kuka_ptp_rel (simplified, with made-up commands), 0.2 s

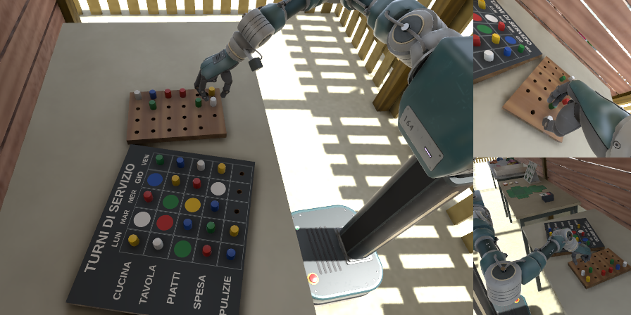R joints 32 84 -42 120 56 -55 44, 478 -327 92, 0 0 -100, 100 -1 0, 34, tips 15 22 124, 24 71 126, 6 71 125, -10 40 66, -22 39 60. Torso joints 658. Base. Camera 574 315 715, -16 -55 -82, -98 18 7

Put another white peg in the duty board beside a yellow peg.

PTP_REL {A1 -1.74, A2 1.90, A3 -0.83, A4 -2.28, A5 0.53, A6 3.97, A7 -0.27}
GRIP(33.7)
